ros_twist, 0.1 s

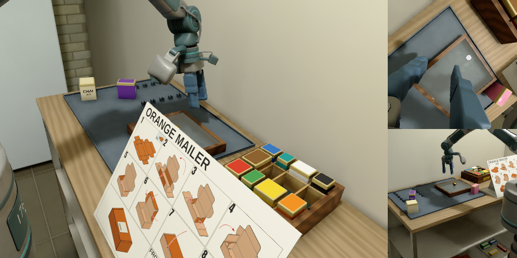R 666 226 133, 8 -21 -97, -74 -67 9, 53. Base. Camera 282 -563 565, 38 77 -51, 91 -42 4

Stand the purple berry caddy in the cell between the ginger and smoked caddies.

twist: {linear: {x: -0.082, y: 0.219, z: 0.004}, angular: {x: 0.11, y: 0.10, z: 0.32}}
gripper: {position: 0.053}
cmd_vel: {linear: {x: 0.000, y: 0.000}, angular: {z: 0.00}}
